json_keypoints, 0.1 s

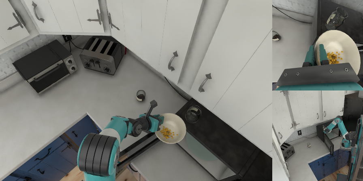R 625 -339 371, 46 -67 -59, -55 -73 40, 14. Camera 255 -249 1205, 54 3 -84, 3 -100 -2
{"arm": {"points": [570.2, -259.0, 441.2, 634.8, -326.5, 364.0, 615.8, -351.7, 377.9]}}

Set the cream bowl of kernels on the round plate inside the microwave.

{"arm": {"points": [540.4, -289.1, 418.7, 593.4, -368.1, 344.9, 581.1, -381.6, 353.1]}}
